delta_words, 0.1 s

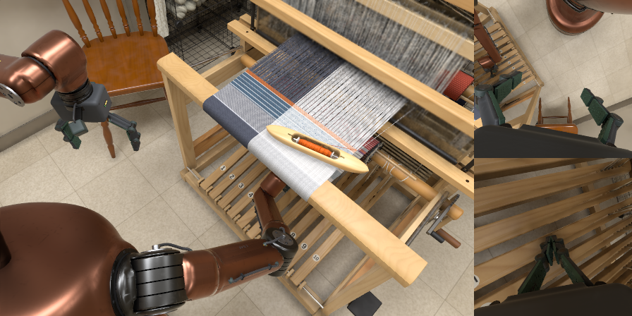R 230 1263 720, 32 78 54, 68 -58 45, 2. L -314 648 458, 1 100 -1, -100 1 4, 134. Camera 1470, 1 84 55, 100 -1 0

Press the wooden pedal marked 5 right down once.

R left 15 up 14 near 21 tipnear 1 tipleft 1 open 2 L right 15 up 5 away 16 tipnear 2 ccw 4 tipright 1 close 8
